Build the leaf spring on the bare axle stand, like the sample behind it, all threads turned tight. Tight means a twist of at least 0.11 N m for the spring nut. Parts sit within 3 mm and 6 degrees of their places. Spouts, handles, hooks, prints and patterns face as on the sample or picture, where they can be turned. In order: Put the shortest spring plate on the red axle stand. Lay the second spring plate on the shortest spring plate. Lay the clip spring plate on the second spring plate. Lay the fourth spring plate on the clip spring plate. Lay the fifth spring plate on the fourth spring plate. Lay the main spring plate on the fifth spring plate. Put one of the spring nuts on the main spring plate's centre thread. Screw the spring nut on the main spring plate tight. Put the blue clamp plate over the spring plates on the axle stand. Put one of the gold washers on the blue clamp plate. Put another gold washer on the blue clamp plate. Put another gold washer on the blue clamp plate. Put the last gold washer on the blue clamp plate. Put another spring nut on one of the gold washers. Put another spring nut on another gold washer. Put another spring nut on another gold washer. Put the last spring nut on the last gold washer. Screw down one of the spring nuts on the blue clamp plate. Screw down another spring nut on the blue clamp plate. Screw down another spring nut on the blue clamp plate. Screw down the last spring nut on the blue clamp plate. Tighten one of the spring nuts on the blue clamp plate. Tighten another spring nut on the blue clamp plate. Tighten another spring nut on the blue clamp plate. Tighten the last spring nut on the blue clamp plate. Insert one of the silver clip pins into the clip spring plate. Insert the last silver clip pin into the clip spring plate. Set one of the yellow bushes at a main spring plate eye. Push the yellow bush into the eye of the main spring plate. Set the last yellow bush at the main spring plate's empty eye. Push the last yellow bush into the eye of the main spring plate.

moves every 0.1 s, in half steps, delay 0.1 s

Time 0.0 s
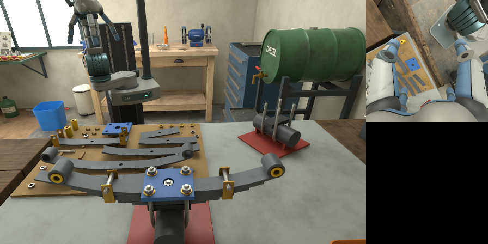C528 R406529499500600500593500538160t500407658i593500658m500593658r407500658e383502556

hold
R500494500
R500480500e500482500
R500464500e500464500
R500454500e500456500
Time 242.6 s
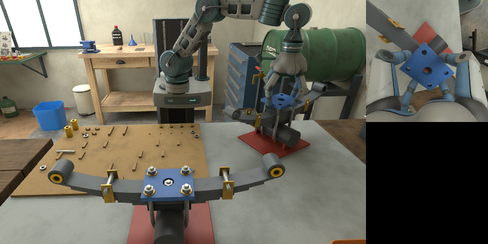C528 R586574436500600501588499548101t500440657i552500657m500560658r451500657e526503476

R498512504m498459490r538501486
R497514502i460501487m498459490r538501486
R498518501i460501487m498459490r538501486
R500522500i460501487m497459490r538501486
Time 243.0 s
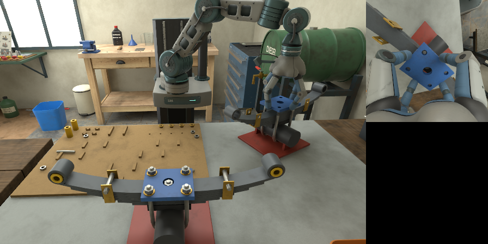C528 R586578437501600501588499548101t500440657i552500657m500560658r451500657e525503476

R498520501i460501487m497459490r538501486
R498514501i460501487m497459490r538501486
Ri460501487m497459490r538501486
Ri460501487m497459490r538501486
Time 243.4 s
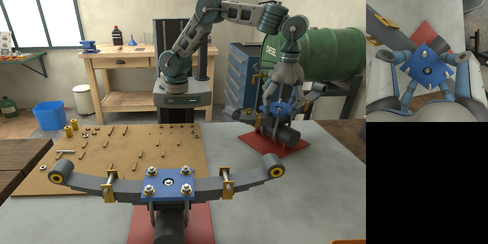C528 R586582437500600501588499548101t500440657i552500657m500560658r451500657e526504475

Ri460501487m497459490r538501486
Ri460501487m497459490r538501486
R500496500i460501487m497459490r538501486
Ri460501487m497459490r538501486
R500500500t500514499i479501496m498479497r520501495
Rt500501500i501500500m500501500r501500500
R498498501t500498500i502500500m500502500r498500500
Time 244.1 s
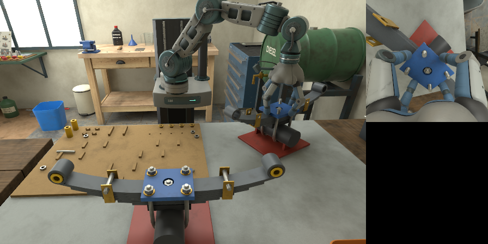C528 R586582437500600501588499548102t500439657i552500657m500560658r451500657e526504475

Rt500496500i504500500m500504500r496500500
Rt500490500i515500500m500510500r484500500
Rt500485500i521500500m500516500r474500499
Rt500491500i516500500m500510500r480500500
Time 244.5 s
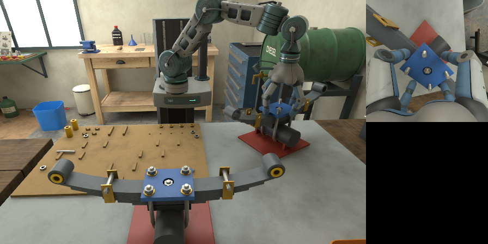C528 R586582437501600501588499548116t500432657i561500658m500567658r442500658e526504475

Rt500498500m500503499r490500499
Rr498500500
Rm500498500
Rm500499500
hold
R500488500
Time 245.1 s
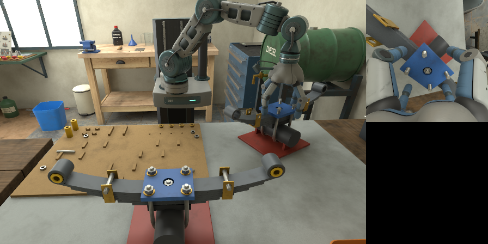C528 R586582437500600501588499548127t500427657i573500658m500573657r427500657e526504475

R500468500
R500456500
R500454500
R500466500
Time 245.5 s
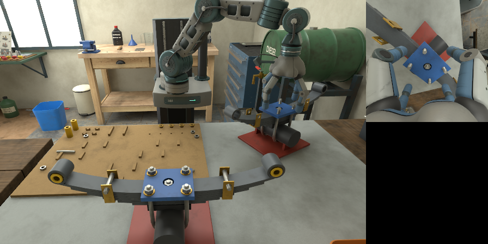C528 R586575437501600501588499548126t500427657i573500658m500573657r427500657e525503476

R500484500
hold
hold
R500492500t500507500i495500500m500494500r506500500
R497482502t500513500i489500500m500488500r512500500
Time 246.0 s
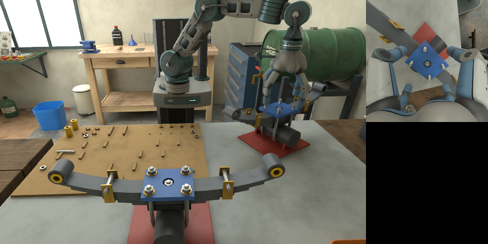C528 R586572437501600501588499548126t500427657i573500658m500573657r427500657e525502476

R479470509500496500500t500513500i489500500m500488500r512500500
R457464518500494500500t500512500i489500500m500488500r512500500
R429482529500494500500t500512500i489500500m500488500r512500500
R410508537500494500500t500512500i488500500m500488500r512500500
